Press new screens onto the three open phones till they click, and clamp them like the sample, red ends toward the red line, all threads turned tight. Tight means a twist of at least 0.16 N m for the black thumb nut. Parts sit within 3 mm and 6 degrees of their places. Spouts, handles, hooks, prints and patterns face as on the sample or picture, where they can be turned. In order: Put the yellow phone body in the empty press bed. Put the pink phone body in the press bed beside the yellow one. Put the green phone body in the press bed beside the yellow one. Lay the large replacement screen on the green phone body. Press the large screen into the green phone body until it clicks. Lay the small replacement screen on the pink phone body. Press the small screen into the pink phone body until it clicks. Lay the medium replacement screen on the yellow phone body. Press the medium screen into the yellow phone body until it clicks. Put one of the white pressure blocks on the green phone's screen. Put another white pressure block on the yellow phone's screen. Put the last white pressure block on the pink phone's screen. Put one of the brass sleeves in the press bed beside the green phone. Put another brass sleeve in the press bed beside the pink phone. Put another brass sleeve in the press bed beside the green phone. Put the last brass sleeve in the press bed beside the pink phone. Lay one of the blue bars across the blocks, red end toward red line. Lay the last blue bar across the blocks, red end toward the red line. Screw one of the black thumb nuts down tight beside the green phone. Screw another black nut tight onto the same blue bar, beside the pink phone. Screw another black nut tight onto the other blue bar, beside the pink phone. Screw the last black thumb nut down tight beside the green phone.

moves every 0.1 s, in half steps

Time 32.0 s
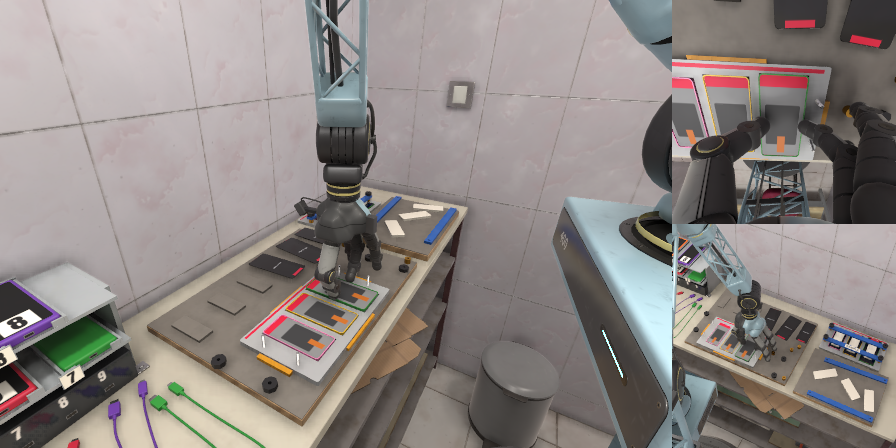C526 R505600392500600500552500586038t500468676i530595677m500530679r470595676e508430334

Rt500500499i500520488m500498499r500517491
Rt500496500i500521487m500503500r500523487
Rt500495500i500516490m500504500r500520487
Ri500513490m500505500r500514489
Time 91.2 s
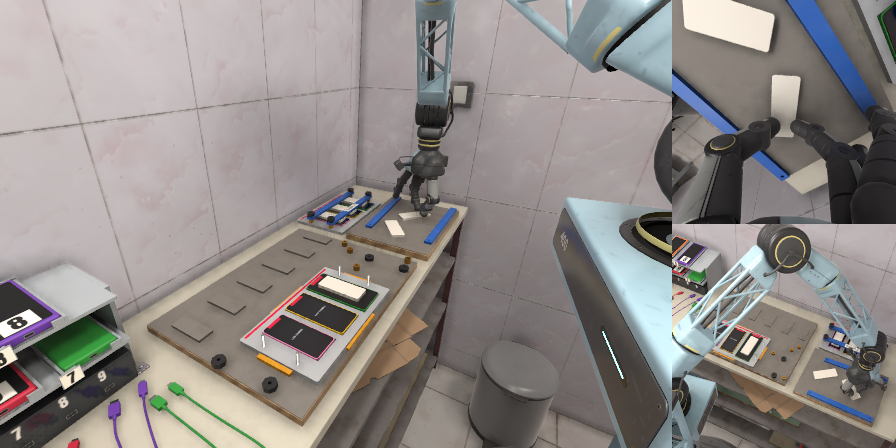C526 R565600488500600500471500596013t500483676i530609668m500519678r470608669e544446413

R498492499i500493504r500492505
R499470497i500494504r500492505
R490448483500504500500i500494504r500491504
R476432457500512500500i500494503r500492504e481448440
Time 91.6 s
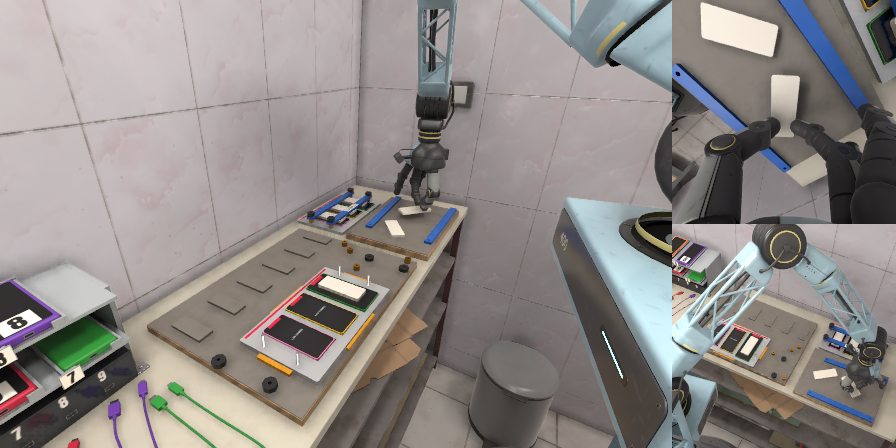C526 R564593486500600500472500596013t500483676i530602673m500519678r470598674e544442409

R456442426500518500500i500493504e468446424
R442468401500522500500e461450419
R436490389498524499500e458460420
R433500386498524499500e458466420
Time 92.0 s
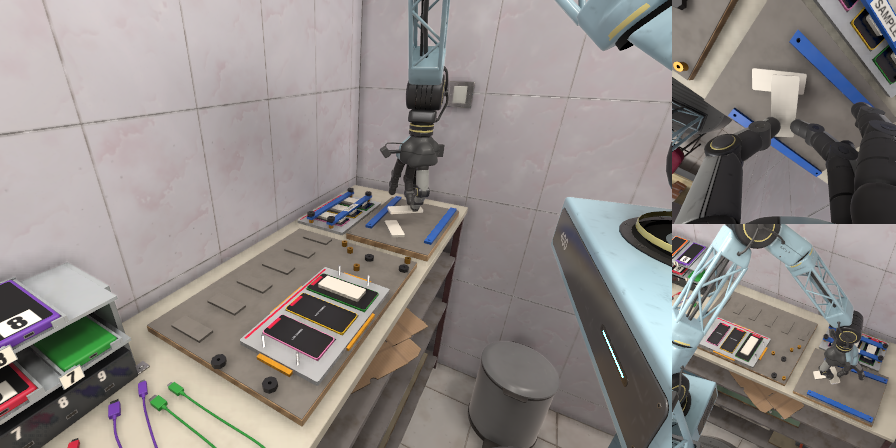C526 R552587466500600500488500599013t500483676i530596676m500519678r470595676e537432393

R433500386498524499500e461470419
R435500384500524500500e464472419
R433500386500524500500
R435500384498524499500
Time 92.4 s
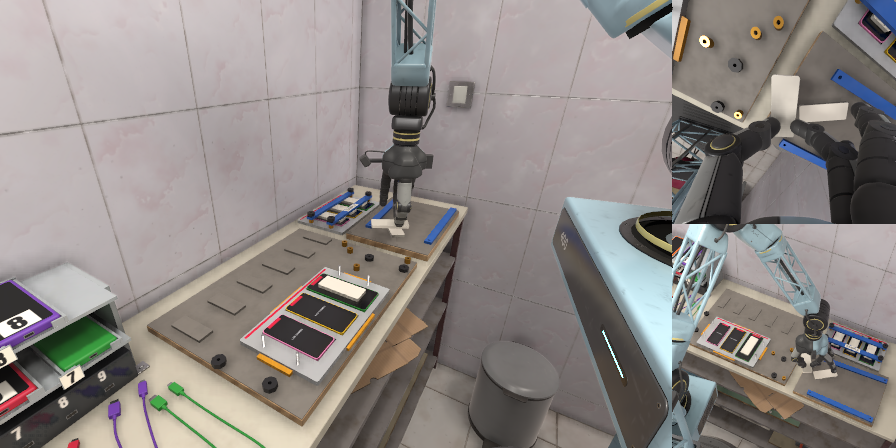C526 R541588445500600501503499600013t500483676i530596676m500519678r470595676e530425376

R433498386497524501500
R433500386497524501500
R435500387500524500500e473486409
R433500386500524500500e474488404
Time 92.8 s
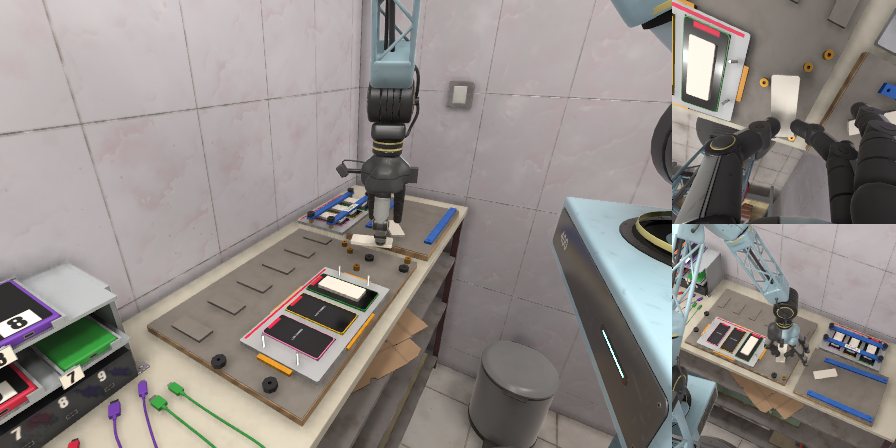C526 R525588418500600501523499597013t500483676i530596676m500519678r470595676e525421358

R433498386500524500500
R438500389497524501500e498484423
R438502389497524501500e517478448
R436500389497524501500e528472463
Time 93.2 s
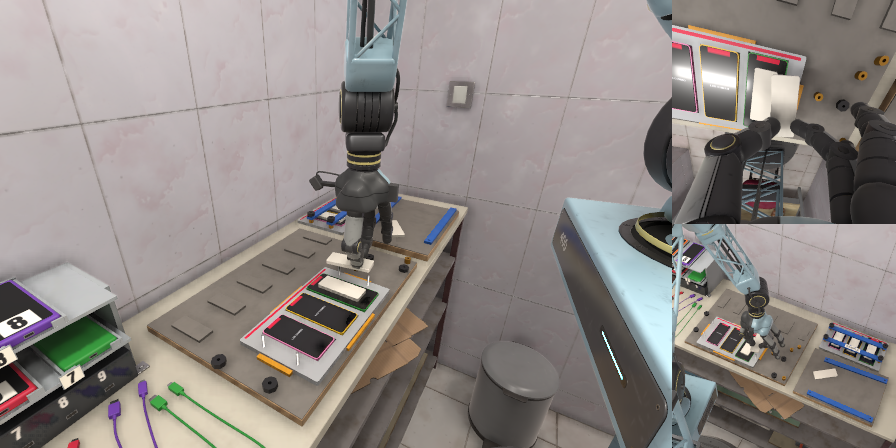C526 R514588398500600500538500593013t500483676i530596676m500519678r470595676e524418341

R437500391500522500500e520480460
R438508396500520500500
R450520414499516502500
R468534444
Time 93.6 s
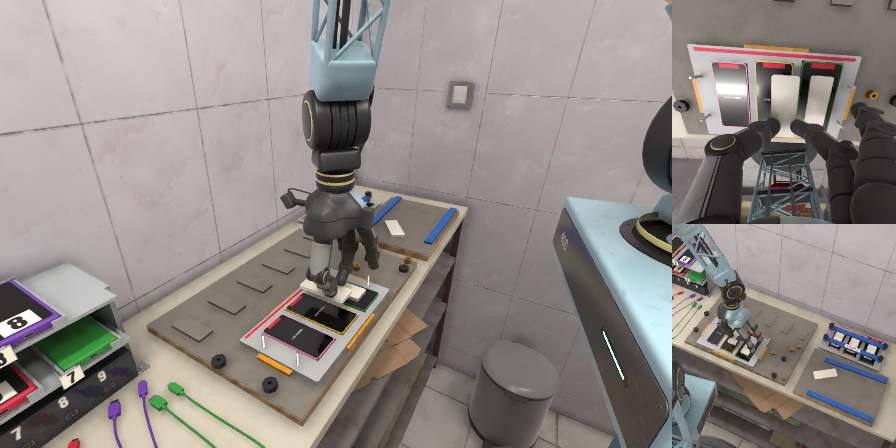C526 R501590375500600501551499586013t500483676i530596676m500519678r470595676e524416331

R487534474
R496520492
R498504499
hold
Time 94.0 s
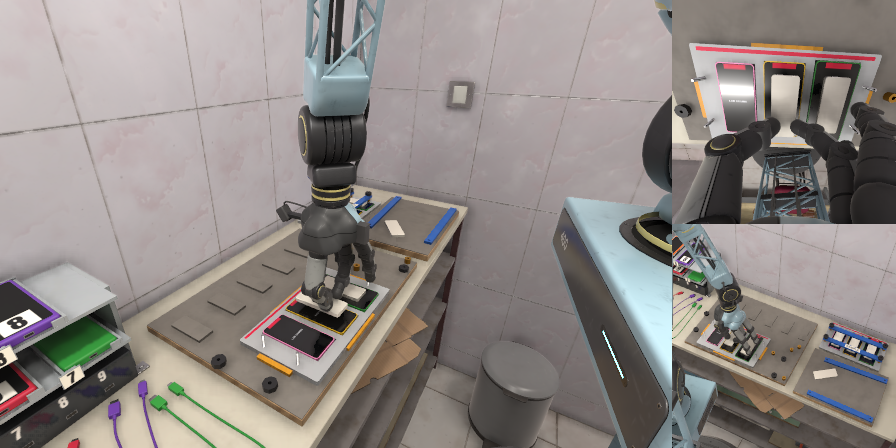C526 R499594373500600500551500586013t500483676i530596676m500519678r470595676e521419332

hold
R500510500
R501520498
R501522498
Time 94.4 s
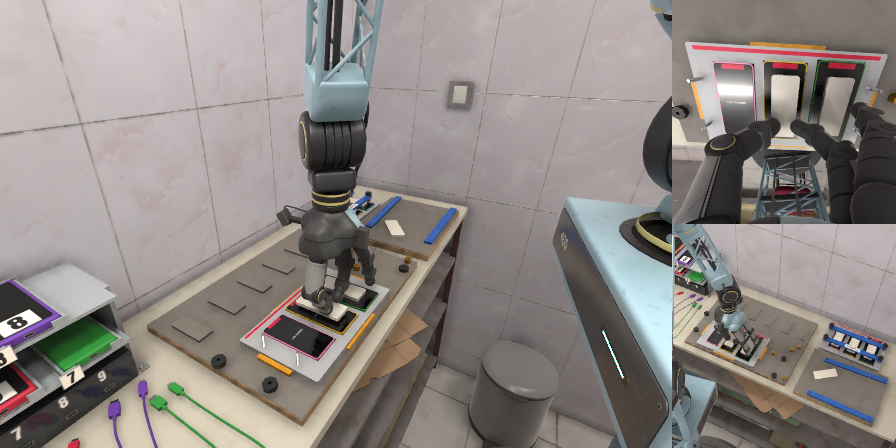C526 R499597373500600500551500586013t500483676i530596676m500519678r470595676e520420334

R501512498i500499500
R501504498t500509496i500507497m500485494r500508496
Rt500500499i500519489m500495498r500517491
Rt500494500i500520488m500502500r500527483
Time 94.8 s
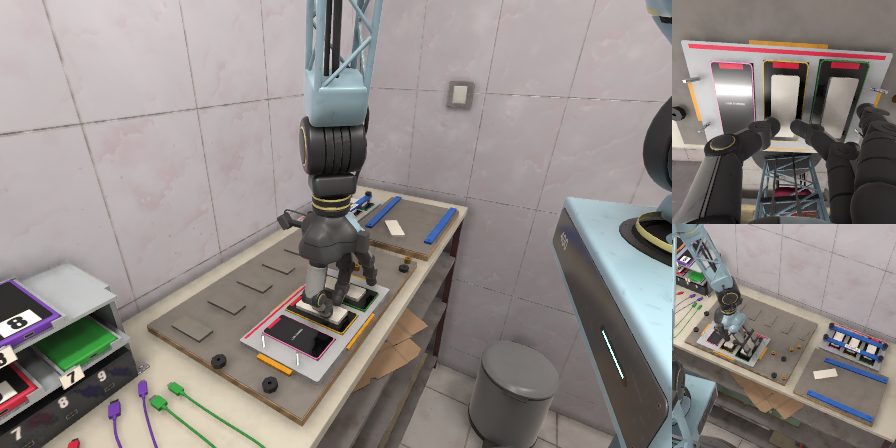C526 R500598373500600500551500586013t500482676i530606671m500518678r470605671e519421335

Rt500493500i500516489m500503500r500523484
Rt500493500i500515489m500505501
Rt500496500m500503500r500507494
Rm500501500
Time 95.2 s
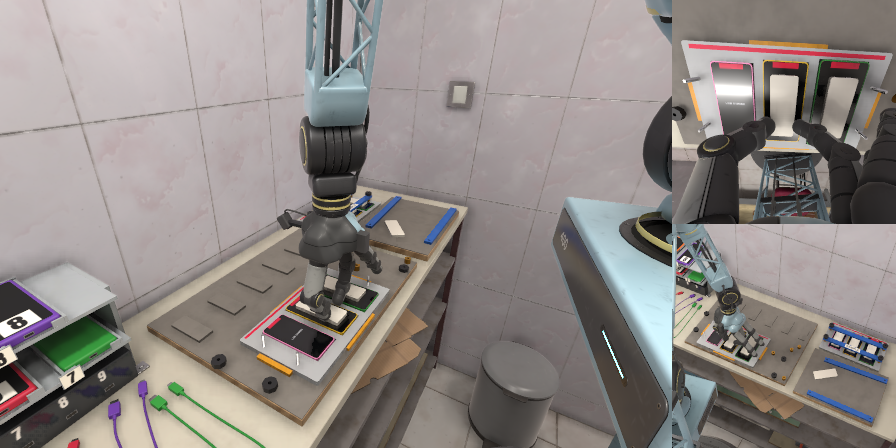C526 R500598373500600500551500586023t500476676i530623658m500522678r470624657e519421335

Rr500501499
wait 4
R500502500
hold
hold
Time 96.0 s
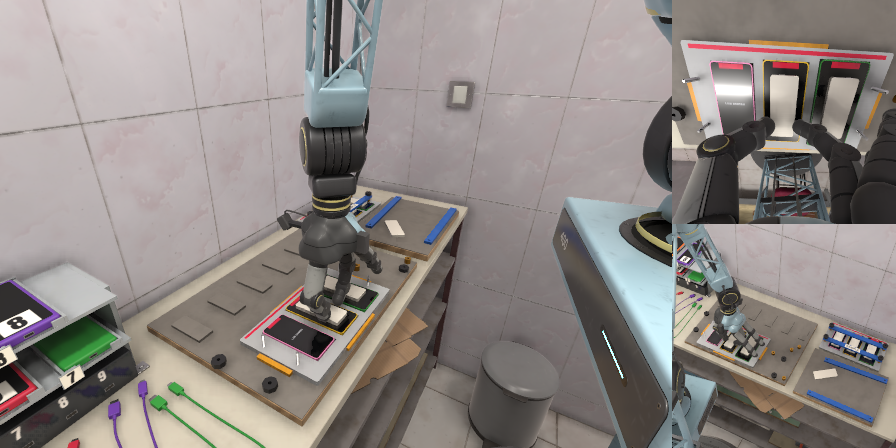C526 R500598373500600500551500586023t500476676i530624657m500522678r470624657e519421335

hold
R504474508
R510452521
R526452554500512500500
